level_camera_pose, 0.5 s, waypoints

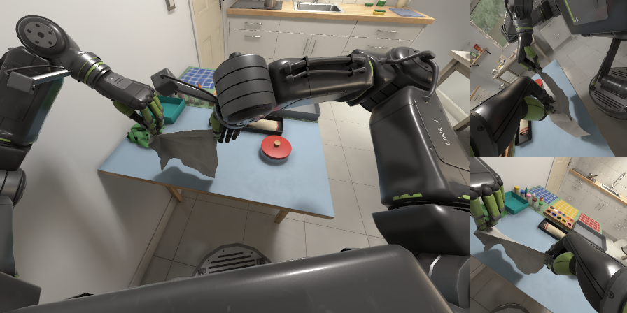R -47 289 285, -25 97 1, 5 1 100, 0, tips 15 51 122, 22 55 127, 4 44 124, -13 47 121, -27 49 109. L -219 283 310, 14 99 -3, -97 14 18, 0, tips 12 -43 124, 22 -52 126, 5 -52 126, -13 -47 122, -28 -49 110. Base. Camera 517, 0 79 61, 100 0 0
R488572321475597501505501600000t500500500i500500500m500500500r500500500l500500500 L445571328514599497403514518000t500500500i500500500m500500500r500500500l500500500 B500500500

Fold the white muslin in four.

R489574321475597501505501600000t506531480i496472487m501491494 L445573328514599498403514518000t508460475i496527487m500513493
